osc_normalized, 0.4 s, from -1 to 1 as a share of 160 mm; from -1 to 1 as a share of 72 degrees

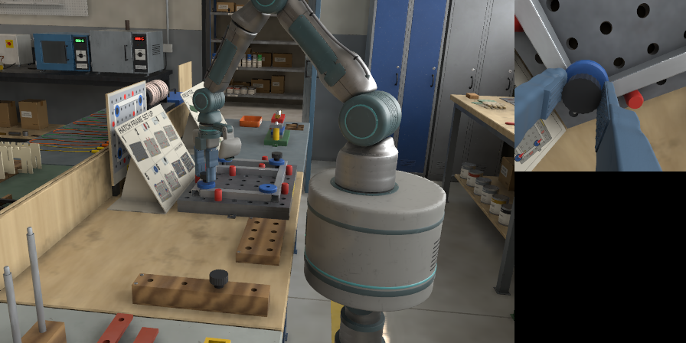R 537 -74 100, 0 -1 -100, -93 37 0, 38. Base. Camera -217 1200 598, 40 -86 -31, -90 -43 2

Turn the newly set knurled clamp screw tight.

[0.082, 0.061, -0.002, 0.002, 0.003, -0.708, 0.39, 0.000, 0.000, 0.000]
